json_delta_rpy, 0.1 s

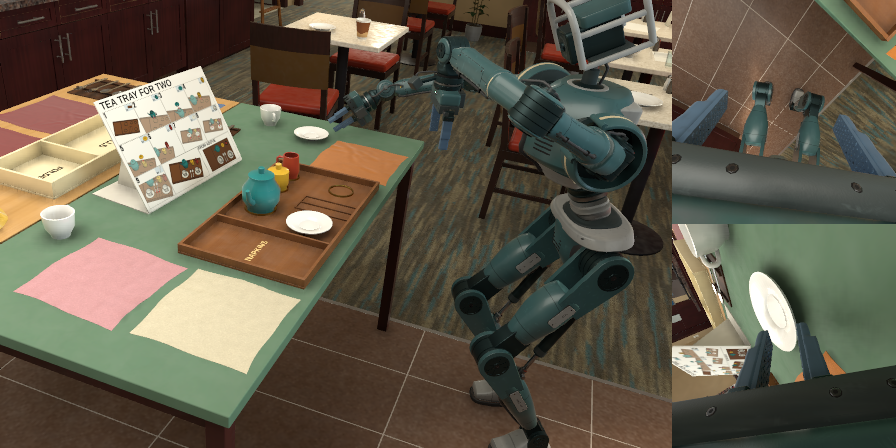R 620 -514 47, 81 18 -57, -55 -12 -82, 27. L 408 84 259, 0 0 -100, 0 -100 0, 110. Base. Camera 775 1517 810, -8 -87 -49, -100 5 8

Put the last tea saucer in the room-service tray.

{"right": {"position": {"x": 2.5, "y": 0.2, "z": -2.6}}}
